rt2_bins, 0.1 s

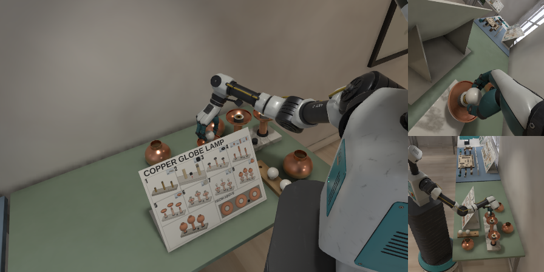R 472 -464 153, -1 0 -100, 55 84 -1, 39, tips 15 18 125, 24 72 125, 6 72 125, -10 41 66, -21 39 59. Base. Camera 159 333 857, 30 -71 -64, -93 -35 -5

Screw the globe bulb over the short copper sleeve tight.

0 128 128 128 128 128 95 198 128 131 127 128 126 127 128 126 127 128 128 128 128 128 128 128 128 128
